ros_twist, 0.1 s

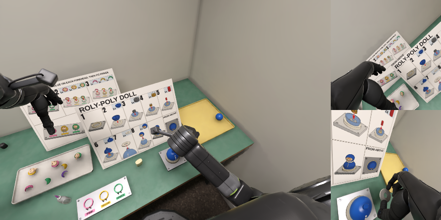R 358 -203 92, 0 -1 -100, 76 -65 0, 17, tips 17 24 107, 18 68 108, 6 45 63, -10 43 55, -22 42 50. L 440 196 342, 0 0 -100, -100 0 0, 96, tips 15 12 123, 21 -106 124, 4 -106 125, -13 -107 122, -28 -104 102. Base. Camera 66 -24 674, 64 -21 -74, -32 -95 0

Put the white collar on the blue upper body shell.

right_twist: {linear: {x: -0.026, y: 0.116, z: -0.017}, angular: {x: 0.04, y: 0.02, z: 0.19}}
right_gripper: {position: 0.002}
right_thumb: {thumb_x: 0.000, thumb_y: 0.000, thumb_z: 0.000}
right_index: {index_x: 0.000, index_y: 0.000, index_z: 0.000}
right_middle: {middle_x: 0.000, middle_y: 0.000, middle_z: 0.000}
right_ring: {ring_x: 0.000, ring_y: 0.000, ring_z: 0.000}
right_little: {little_x: 0.000, little_y: 0.000, little_z: 0.000}
left_twist: {linear: {x: 0.000, y: 0.005, z: -0.001}, angular: {x: 0.00, y: 0.00, z: 0.00}}
left_gripper: {position: 0.096}
left_thumb: {thumb_x: 0.000, thumb_y: 0.000, thumb_z: 0.000}
left_index: {index_x: 0.000, index_y: 0.000, index_z: 0.000}
left_middle: {middle_x: 0.000, middle_y: 0.000, middle_z: 0.000}
left_ring: {ring_x: 0.000, ring_y: 0.000, ring_z: 0.000}
left_little: {little_x: 0.000, little_y: 0.000, little_z: 0.000}
cmd_vel: {linear: {x: 0.000, y: 0.000}, angular: {z: 0.00}}
